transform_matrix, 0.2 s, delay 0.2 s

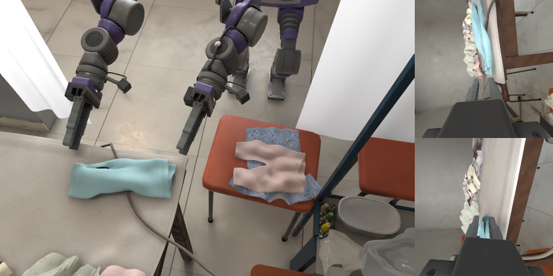R 867 -374 758, 97 1 -23, -23 0 -97, 20. L 834 -133 757, 96 -19 -18, -18 3 -98, 20. Camera 1170 3 1391, -50 -12 -86, -19 98 -3
right matrix: 0.008 -0.232 0.973 0.867 -1.000 -0.001 0.008 -0.374 -0.001 -0.973 -0.232 0.758; gripper: 0.020
left matrix: -0.196 -0.176 0.965 0.834 -0.981 0.034 -0.193 -0.133 0.001 -0.984 -0.179 0.757; gripper: 0.020

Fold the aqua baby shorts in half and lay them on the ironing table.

right matrix: 0.007 -0.235 0.972 0.806 -1.000 -0.001 0.007 -0.374 -0.001 -0.972 -0.235 0.810
left matrix: -0.196 -0.179 0.964 0.774 -0.981 0.035 -0.193 -0.121 0.001 -0.983 -0.182 0.810
